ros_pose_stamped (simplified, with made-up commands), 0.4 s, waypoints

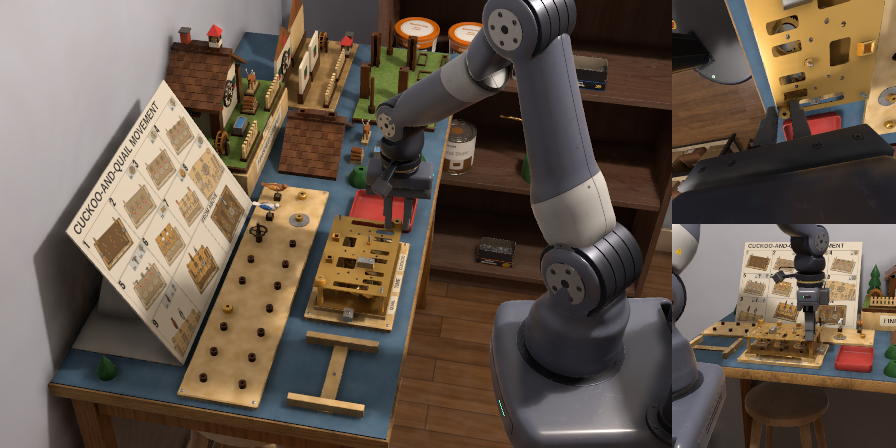R 305 -291 85, -1 0 -100, 99 -17 -1, 21. Camera 461 956 1160, -3 -76 -65, -100 3 0
pose: {position: {x: 0.3049, y: -0.2913, z: 0.0846}, orientation: {x: -0.764, y: -0.645, z: 0.004, w: 0.003}}
gripper: {position: 0.0206}

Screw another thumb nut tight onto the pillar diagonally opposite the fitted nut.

pose: {position: {x: 0.3046, y: -0.2914, z: 0.0844}, orientation: {x: -0.517, y: -0.856, z: 0.000, w: 0.003}}
